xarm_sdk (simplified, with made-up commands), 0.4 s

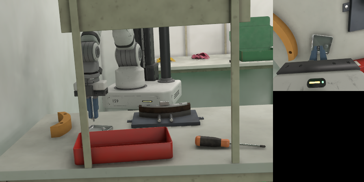R 587 32 915, -2 0 -100, -14 99 0, 9. Camera 1737 568 1255, -93 -30 -21, -29 95 -6
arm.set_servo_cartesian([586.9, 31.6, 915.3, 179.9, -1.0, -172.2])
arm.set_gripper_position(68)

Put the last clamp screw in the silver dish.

arm.set_servo_cartesian([590.8, 28.3, 896.0, 179.9, -0.5, -176.7])
arm.set_gripper_position(0)
